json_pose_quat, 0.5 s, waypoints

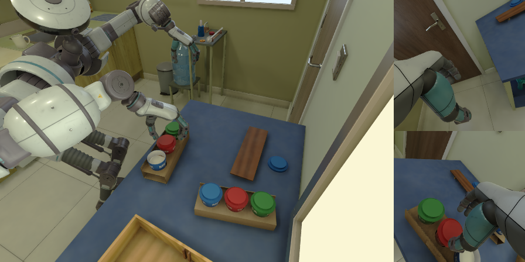R 591 -316 123, 1 1 -100, 99 12 2, 69, tips 21 13 153, 30 103 154, 5 102 155. L 619 225 166, 0 1 -100, -99 16 0, 80, tips 21 -7 153, 30 -108 155, 6 -108 154. Camera 725 -859 631, -4 74 -67, 100 3 -3
{"right": {"position": [0.591, -0.316, 0.123], "rotation": [0.001, 0.662, 0.750, 0.010], "gripper": 0.069, "thumb": [0.021, 0.013, 0.153], "index": [0.030, 0.103, 0.154], "middle": [0.005, 0.102, 0.155]}, "left": {"position": [0.619, 0.225, 0.166], "rotation": [0.003, -0.649, 0.761, 0.001], "gripper": 0.080, "thumb": [0.021, -0.007, 0.153], "index": [0.030, -0.108, 0.155], "middle": [0.006, -0.108, 0.154]}}

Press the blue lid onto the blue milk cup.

{"right": {"position": [0.785, -0.336, 0.133], "rotation": [0.003, 0.563, 0.826, 0.006], "index": [0.030, 0.104, 0.154]}, "left": {"gripper": 0.081}}
